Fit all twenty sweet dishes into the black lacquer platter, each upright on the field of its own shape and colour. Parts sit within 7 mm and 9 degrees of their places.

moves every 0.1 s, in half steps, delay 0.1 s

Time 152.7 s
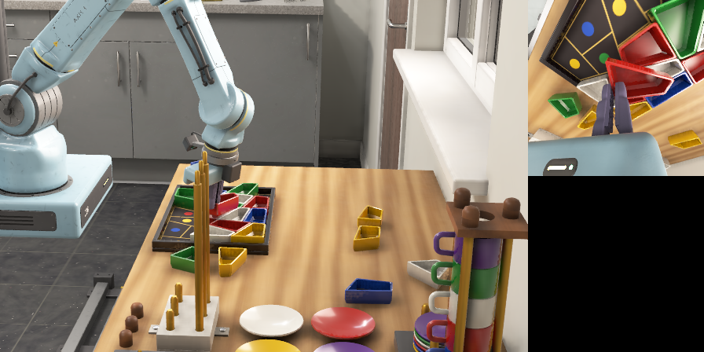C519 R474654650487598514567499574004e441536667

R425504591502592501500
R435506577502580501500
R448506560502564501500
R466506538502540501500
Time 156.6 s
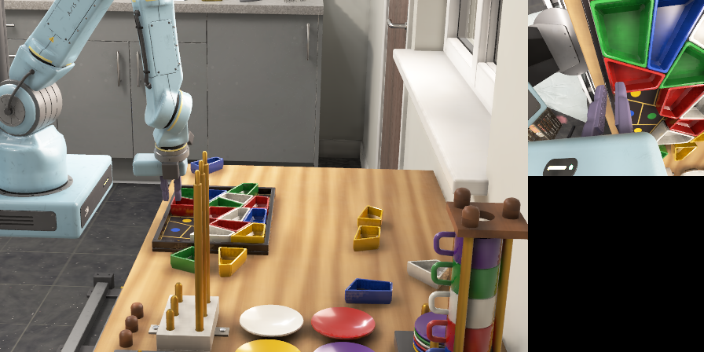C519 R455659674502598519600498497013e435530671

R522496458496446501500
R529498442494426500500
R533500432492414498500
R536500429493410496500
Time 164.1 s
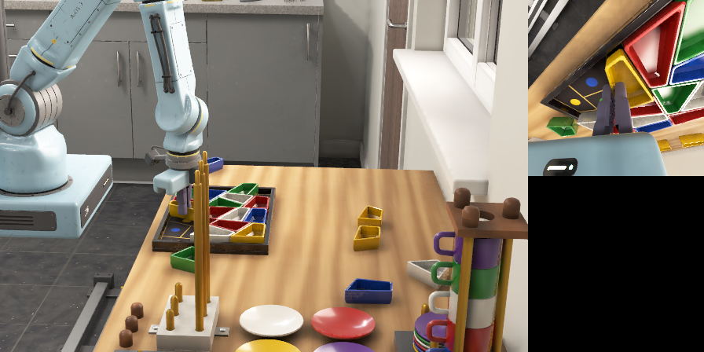C519 R461663661500600503548498588003e438533669

R500510500
R500508500
R500506500
hold
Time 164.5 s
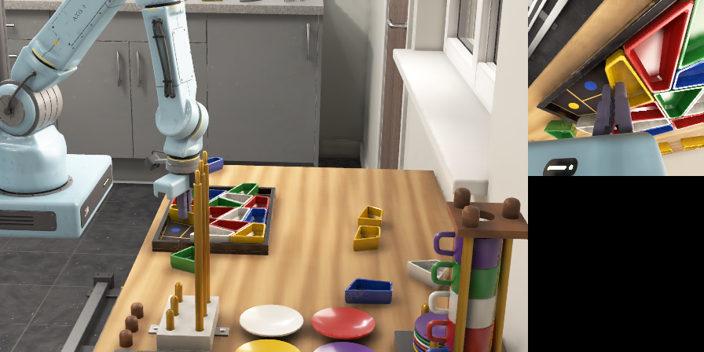C519 R461665661500600503548498588003e440535668

R500500500500500500510
R500500500500500500507
hold
hold
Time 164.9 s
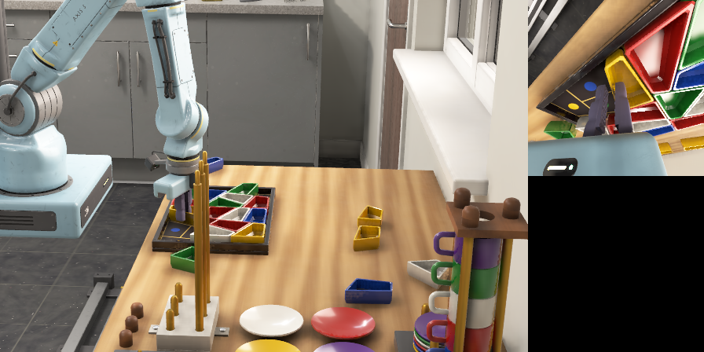C519 R461665661500600503548498588013e441535668

hold
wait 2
R501490502
R503478505
R501472502
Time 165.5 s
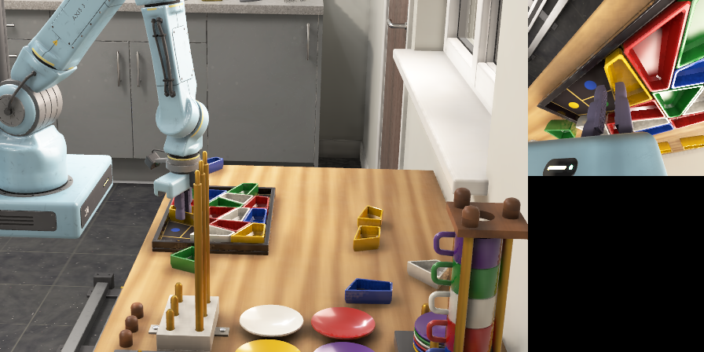C519 R461663662500600503548497588013e440535668

R501474496
R502480480
R503488459
R505494429
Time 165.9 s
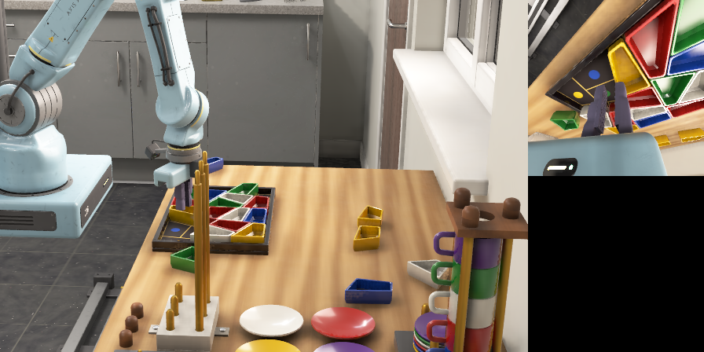C519 R462658659500600503548498588013e436531670

R507498407498500501500
R508500390
R509502386
R509506380
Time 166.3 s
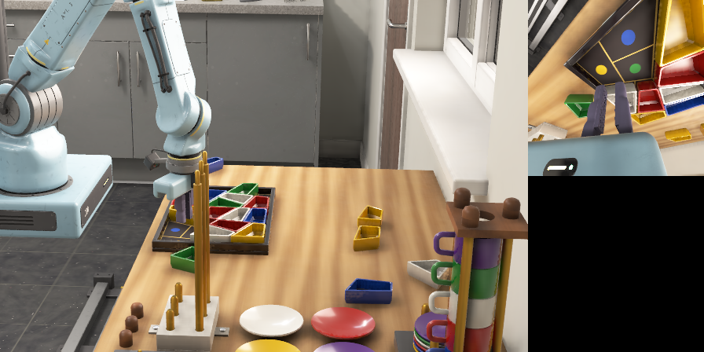C519 R463658638500600502548498588013e434533660

R509508386498498501500
R507508402
R505508422
R503506451
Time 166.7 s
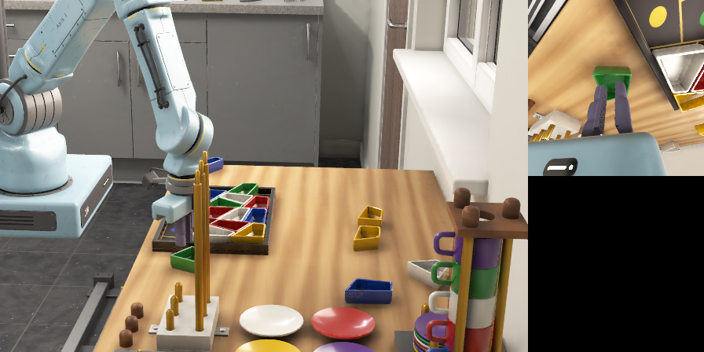C519 R465660615499600501547499588013e434539647

R503504476
R500502492
R501502498
hold
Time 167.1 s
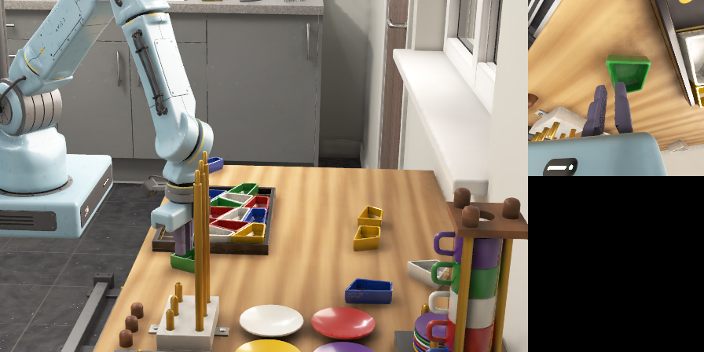C519 R466660610499600501547499588013e434542642

hold
R500510500
R500520500
R500526500
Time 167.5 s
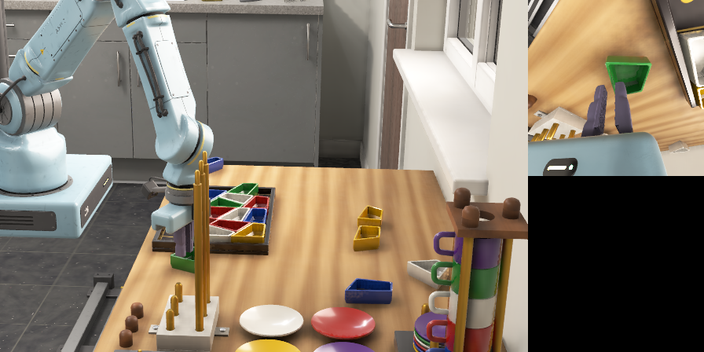C519 R466662610499600501547499588013e435542642

R500526500
R499520498
R499510496
R499504498
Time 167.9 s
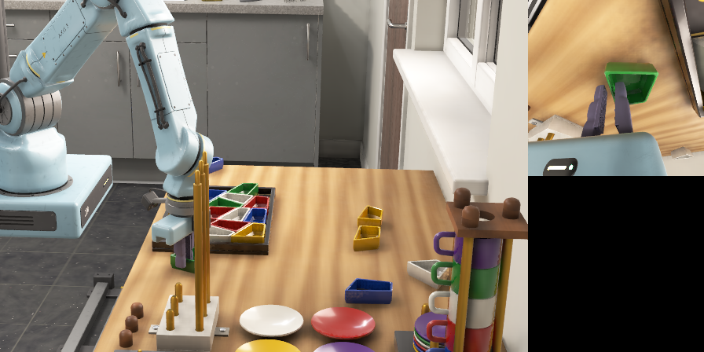C519 R465667610499600501547500588013e437545640

hold
R500500500500502500487
hold
hold
hold
